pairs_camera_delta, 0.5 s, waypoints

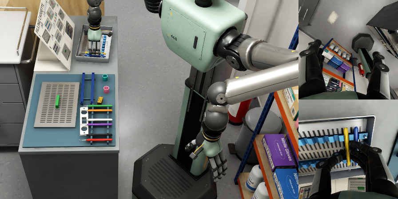R -303 -276 2217, -6 75 66, -1 66 -75, 12, tips 0 -16 145, 23 15 147, 0 14 147, -23 15 146. L 190 216 1374, -6 68 73, -67 -57 47, 126, tips 0 76 145, 23 -74 147, 0 -74 147, -23 -74 147. Base. Camera 1487, 6 -68 -73

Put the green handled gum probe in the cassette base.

R: position x=+2 y=-17 z=-18 grip=+1 thumb thumb_x=+0 thumb_y=+0 thumb_z=+0 index index_x=+0 index_y=+0 index_z=+0 middle middle_x=+0 middle_y=+0 middle_z=+0 ring ring_x=+0 ring_y=-1 ring_z=+0 | L: position x=+1 y=+0 z=+0 rotation rx=+0.0 ry=-0.1 rz=+0.1 | base forward=+0 left=+0 turn_left=+0.0
